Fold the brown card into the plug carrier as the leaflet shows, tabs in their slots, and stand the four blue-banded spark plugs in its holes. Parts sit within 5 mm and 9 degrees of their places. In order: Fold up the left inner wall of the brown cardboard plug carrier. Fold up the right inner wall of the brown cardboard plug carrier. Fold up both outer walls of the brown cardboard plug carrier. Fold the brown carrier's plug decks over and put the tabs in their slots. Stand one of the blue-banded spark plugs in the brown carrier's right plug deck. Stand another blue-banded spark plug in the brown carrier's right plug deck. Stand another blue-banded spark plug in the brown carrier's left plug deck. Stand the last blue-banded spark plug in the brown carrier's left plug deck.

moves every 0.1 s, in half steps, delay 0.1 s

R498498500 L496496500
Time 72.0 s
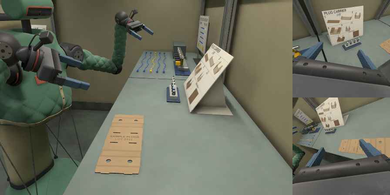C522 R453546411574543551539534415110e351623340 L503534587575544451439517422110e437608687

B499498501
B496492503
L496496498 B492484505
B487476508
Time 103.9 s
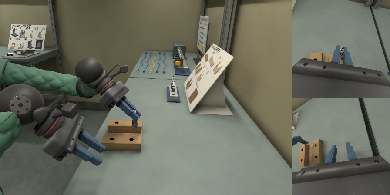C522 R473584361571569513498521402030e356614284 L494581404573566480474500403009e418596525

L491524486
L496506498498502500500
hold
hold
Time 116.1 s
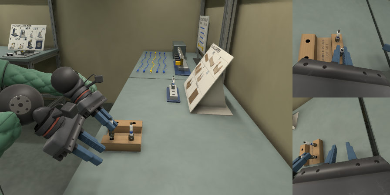C522 R473584361571569513498521402030e356614284 L476588402572565478471500404009e416602527

L496514502
L498512502
hold
hold
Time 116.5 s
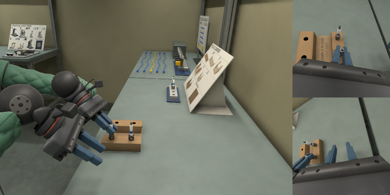C522 R473584361571569513498521402030e356614284 L476591402572566478471500404009e415604527

hold
hold
hold
L498496500
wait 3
L498496502500500500521
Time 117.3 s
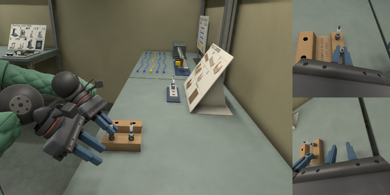C522 R473584361571569513498521402030e356614284 L476591401572566478471500404009e415604527

hold
hold
hold
L494480504
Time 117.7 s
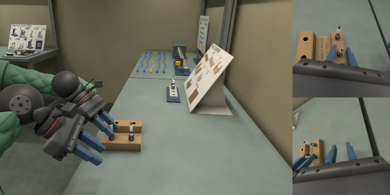C522 R473584361571569513498521402030e356614284 L476591401572566478471500404030e415604527

L488452505
L487428519
L494422542500496500500
L513440569500494500500
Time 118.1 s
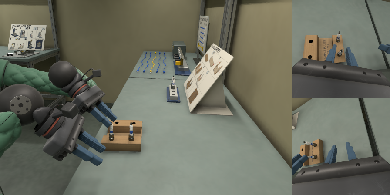C522 R473584361571569513498521402030e356614284 L474581404572565478471500404030e417600527

L534472590500492500500
L547496602500490500500
L549502606500490500500
L547502604500490500500
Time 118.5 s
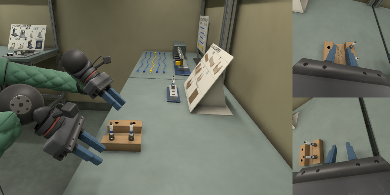C522 R473584361571569513498521402030e356614284 L482576422573566482477500403030e414596538

L547500604500490500500
L547500602500490500500
L547500602500488500500
L547502604500488500500
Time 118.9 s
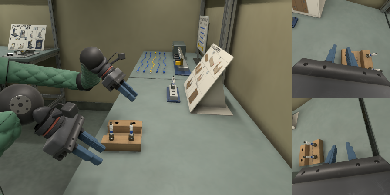C522 R473584361571569513498521402030e355614284 L492577443574566488484500401030e409596553

L547502604500490500500
L549500604500490500500
L547500602500490500500
L547502602500490498500e476492539
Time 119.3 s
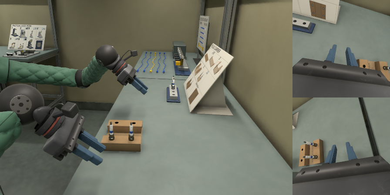C522 R473584361571569513498521402030e355614284 L503578465575566493491500400030e403595564

L547500602500490498500
L545500600500490500500
L547500602500490500500
L549500604500490500500
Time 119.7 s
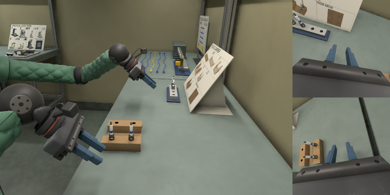C522 R473584361571569513498521402030e355613284 L513579486575566498498499400030e397593573

L547502602500488500500
L545500600502488498500
L545500600502490498500
L545498598500490500500
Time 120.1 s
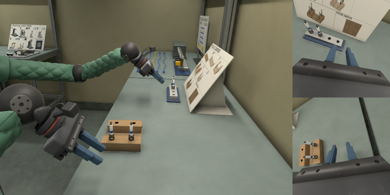C522 R473584362571569513498520402030e355613284 L524580508575566505506500400030e393592579

L545500598500490500500
L540498584500492498500
L529498567500494498500
L516496543500494500500
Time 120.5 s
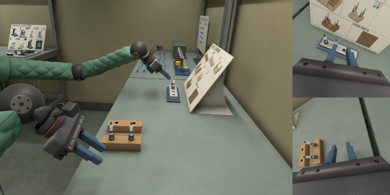C522 R474584362571569513498520402030e355613284 L534581527575566509512499401030e391590582

L505496518
hold
hold
hold
hold
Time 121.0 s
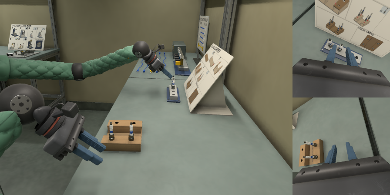C522 R473584362571569513498520402030e355613284 L535581531574566510514499401030e391589582

L498494496
L496494494
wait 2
L498496500
hold
L504504500
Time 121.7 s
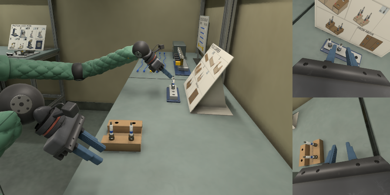C522 R473584362571569513498520402030e355613284 L535581531574566511514500401030e391589582

L514520501
L524534503
L526538503
L524534503
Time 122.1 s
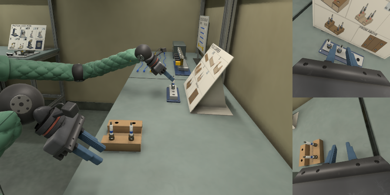C522 R473584361571569513498520402030e355613284 L539586532574566511514500401030e392591581

L520526501
L514516501
hold
hold
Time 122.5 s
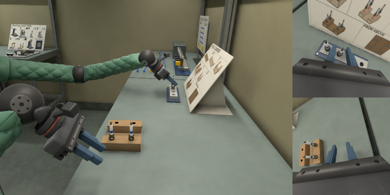C522 R474584362571569513498520402030e355613284 L543592532574566511514500401030e393593578

hold
L498496498500500498470
hold
hold
hold
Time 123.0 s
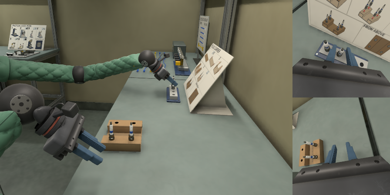C522 R473584361571569513498520402030e355613284 L543592532575566510514499401027e393593578

hold
hold
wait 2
L498474500
L496452496
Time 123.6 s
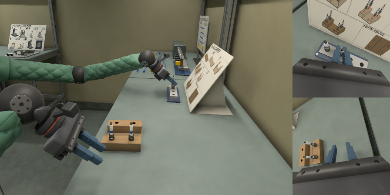C522 R473584362571569513498520402030e355613284 L543592532575566510514499401009e393593578

L489434483500502500500
L482436463502506500500
L469452434502508500500
L456472410500508500500
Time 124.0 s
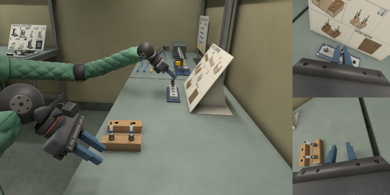C522 R473584361571569513498520402030e355613284 L541580527575565509512500401009e395589578

L451488398500508500500e513508481
L449492397500510500500
L449494397500510502500
L449494395498510502500
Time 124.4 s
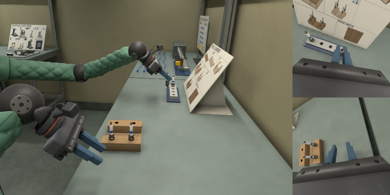C522 R474584361571569513498520402030e355614284 L531578506576565504505500400009e396590576

L451494396500510500500
L449496395500510500500
L449498395500510500500
L449498395500510500500
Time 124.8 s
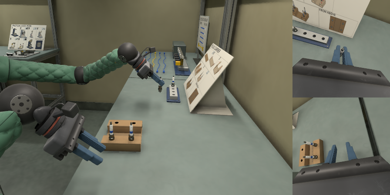C522 R474584361571569513498520402030e355614284 L520578485575566499498500400009e400592571

L451498398500510500500
L451498398500510500500
L449500397500510500500
L449500397500510500500
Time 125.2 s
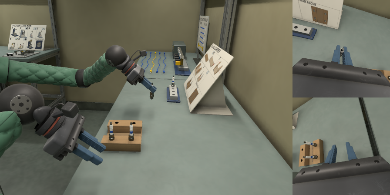C522 R473584361571569513498521402030e355614284 L510578463575566493491500400009e404594563

L449500399500510500500
L447502395500512500500
L451508400500510500500
L452516406500510502500e521514445
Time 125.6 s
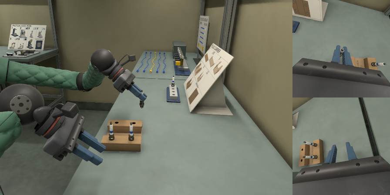C522 R473584361571569513498521402030e355614284 L499579442575565488484500401009e409596552

L467526434e512516463
L480532463498504500500
L491522488
L496506498
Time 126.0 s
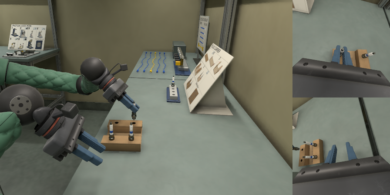C522 R473584361571569513498521402030e356614284 L493585429574566485480500402009e411599545

hold
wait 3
L498496504
L500496504
L500498504
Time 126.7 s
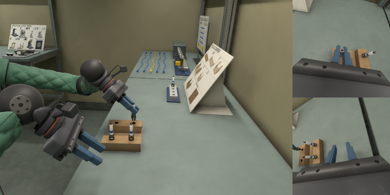C522 R473584361571569513498521402030e355614284 L493586429574566484480500402009e411600545

hold
hold
hold
L496504502
L496510504
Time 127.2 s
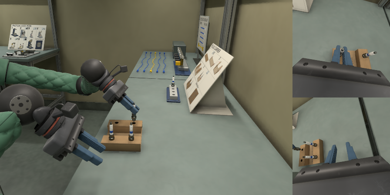C522 R473584361571569513498521402030e355614284 L494586429574566484480500402009e411600545

L498514504
L498514502
L498514500
L498512500
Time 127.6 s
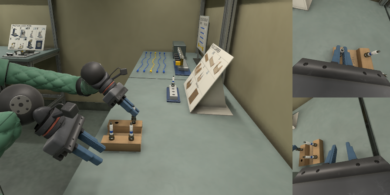C522 R473584361571569513498521402030e355614284 L493589430574566484480500402009e410602546

L498506502
L498500502
hold
hold
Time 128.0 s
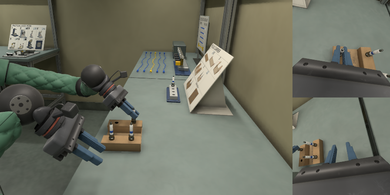C522 R473584361571569513498521402030e355614284 L493591430574566484480500402009e409603546

L498498500500500500521
hold
hold
L498496502
L494480504
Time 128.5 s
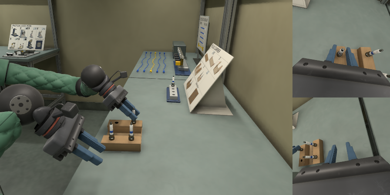C522 R473584361571569513498521402030e355614284 L493591430574566484480500402030e410603546

L486450503
L487428517
L494424542500496500500
L511440573500492500500
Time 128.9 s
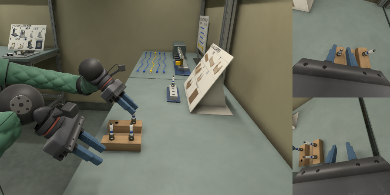C522 R473584361571569513498521402030e356614284 L492583431574566484480500402030e411599546

L528474591500492500500
L541494604500490500500
L543504606500490500500
L541502604500490500500
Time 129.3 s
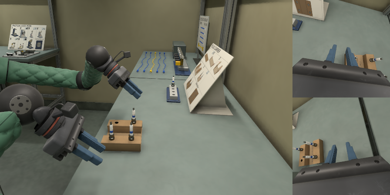C522 R473584361571569513498521402030e355614284 L497576449574566489486500401030e407595556

L543502610500488500500
L541500606500488500500
L541502606500490498500
L541500606500490498500
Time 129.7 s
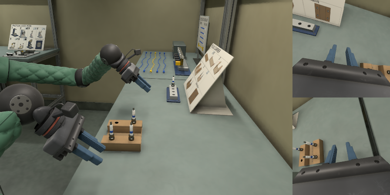C522 R473584361571569513498521402030e355614284 L506577471575566495493499400030e401594568

L541502604500490500500
L543502604500488500500e481490529
L541502604500490500500
L541500608502490500500
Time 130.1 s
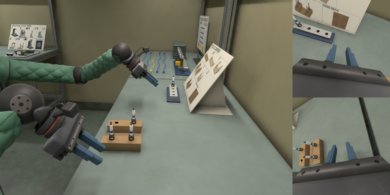C522 R473584361571569513498521402030e355614284 L516579493575566500501499400030e395593576

L541500606502490500500
L541500602500490498500
L543500604500490498500
L541502604500490500500
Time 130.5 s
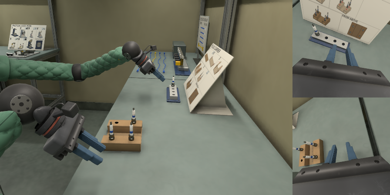C522 R473584362571569513498520402030e355614284 L525579515575566506508500400030e391590582

L539500604500490500500
L534498590500490498500
L527498569502492498500
L516496543
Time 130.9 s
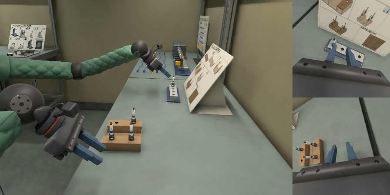C522 R473584362571569513498520402030e355614284 L534581536574566511515499401030e389589585

L505496518500498500500
hold
hold
hold
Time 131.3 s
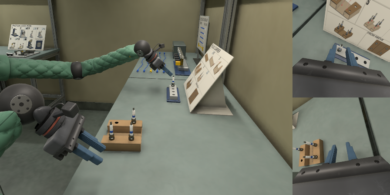C522 R473584361571569513498520402030e355614284 L537581542574566512517500401030e388588586

hold
L498494496
L496494494
hold
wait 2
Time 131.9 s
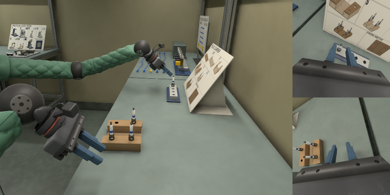C522 R473584362571569513498520402030e355614284 L537581542574566513517500401030e389588586

L508514500
L520530503
L526538503
L524534503
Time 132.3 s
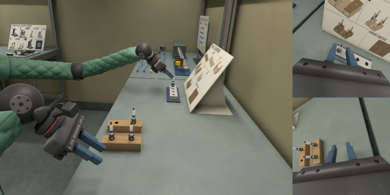C522 R473584361571569513498520402030e355614284 L540585542574566512517500401030e389590585

L520528503
L518520503
L510510500
L502502498
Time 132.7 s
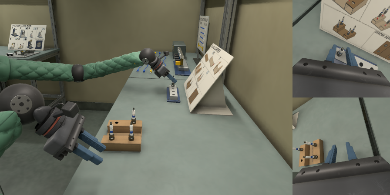C522 R473584362571569513498520402030e355614284 L544592543574566512517500401030e391592582

hold
L498494498500500500470
hold
hold
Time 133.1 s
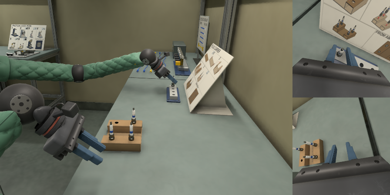C522 R473584362571569513498520402030e355614284 L544592543574566512517500401030e391592582

L496496500
hold
hold
L498496498
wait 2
L498476498
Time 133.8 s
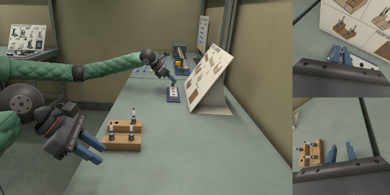C522 R473584361571569513498520402030e355614284 L544592543574566512517500401009e391592582

L498456496
L491436488500502498500
L481436473
L466450446500504500500
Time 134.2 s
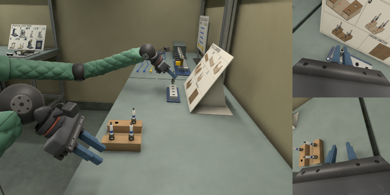C522 R474584361571569513498520402030e355614284 L543583542575566512516500401009e392589581

L452470420500508500500
L442486403500510500500
L444494405500510500500
L442494403500510500500
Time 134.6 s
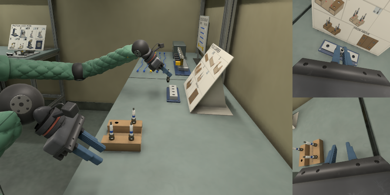C522 R473584361571569513498520402030e355614284 L534578525575565508511500401009e392589582

L442494403500510502500
L442494403500508502500e515510479
L443496401500510500500e515508479
L442496403500510500500
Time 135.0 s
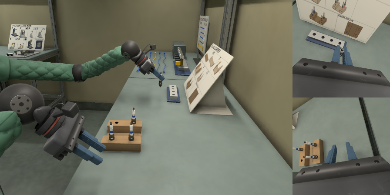C522 R473584361571569513498520402030e355614284 L522578505575566503505500400009e393591580

L444496405500510500500
L442498405500510500500
L443498401500510500500
L442498405500508502500
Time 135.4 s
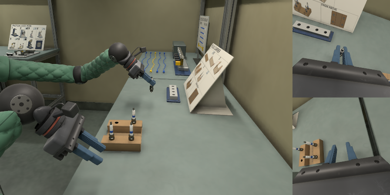C522 R473584361571569513498520402030e355613284 L510578486576565498497500400009e395593576

L441498401500510502500
L442500403500510500500
L442500403500510500500
L442500403500510500500
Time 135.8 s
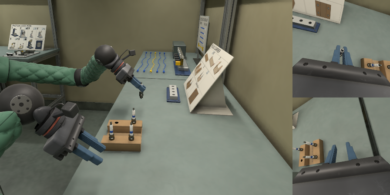C522 R473584361571569513498521402030e355613284 L498578466575566493491500400009e399595569

L442500405500510500500
L442502405500510500500
L442502403500510500500e529510443
L444506409500508500500e527510445
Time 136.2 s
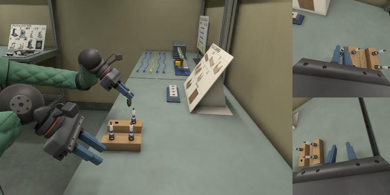C522 R473584361571569513498521402030e355613284 L486579445574566488483500401009e405598559

L450514418500508500500
L461524438
L480532467498504500500
L490524490
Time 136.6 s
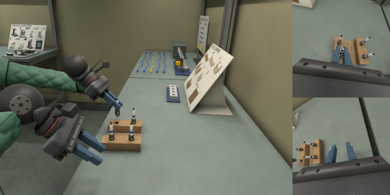C522 R473584361571569513498521402030e356614284 L477584430574566484479500402009e409600550

hold
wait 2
L498496500
hold
L498496502
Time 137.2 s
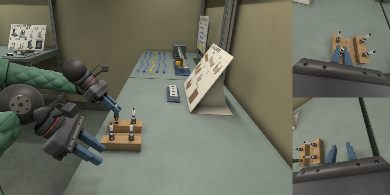C522 R473584361571569513498521402030e355614284 L477586429574566483478500402009e408602549

L500496504
hold
hold
hold
L498506502
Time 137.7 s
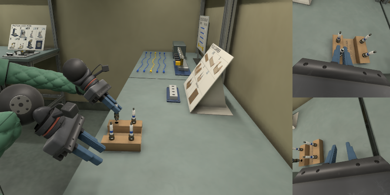C522 R473584361571569513498521402030e355614284 L477586430574566483478500402009e408602549

L498512502
L498516502
L498514502
L496514502
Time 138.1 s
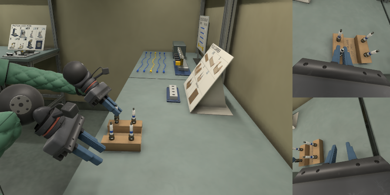C522 R473584361571569513498521402030e355614284 L477589430574565483478500402009e408603550

L498512500
L498506500
hold
hold
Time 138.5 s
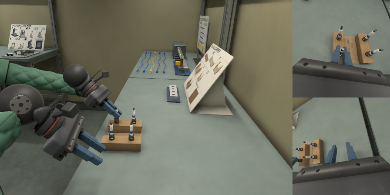C522 R473584361571569513498521402030e355614284 L477591430574565483478500402009e407605550

L498498502500500500521
hold
hold
hold
L496484502
